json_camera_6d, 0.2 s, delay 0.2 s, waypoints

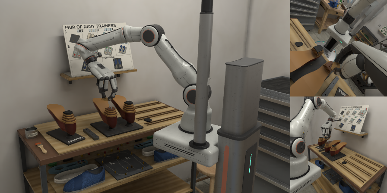R -211 -5 1728, 0 96 29, 84 16 -52, 24, tips 21 47 176, 33 90 178, 9 96 178, -15 61 80, -31 59 72. Base. Camera 717, 0 -96 -29
{"arm": {"position": [-0.211, -0.005, 1.728], "rotation": [0.546, -0.243, 0.802, 0.838, 0.158, -0.523], "gripper": 0.024, "thumb": [0.021, 0.047, 0.176], "index": [0.033, 0.090, 0.178], "middle": [0.009, 0.096, 0.178], "ring": [-0.015, 0.061, 0.080], "little": [-0.031, 0.059, 0.072]}, "base": [0.000, 0.000, 0.000]}

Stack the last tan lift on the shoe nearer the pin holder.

{"arm": {"position": [-0.191, 0.009, 1.731], "rotation": [0.825, -0.158, 0.542, 0.565, 0.243, -0.789], "gripper": 0.010, "thumb": [0.023, 0.059, 0.173], "index": [0.033, 0.087, 0.177], "middle": [0.009, 0.089, 0.176], "ring": [-0.015, 0.062, 0.079], "little": [-0.031, 0.059, 0.072]}, "base": [0.000, 0.000, 0.000]}
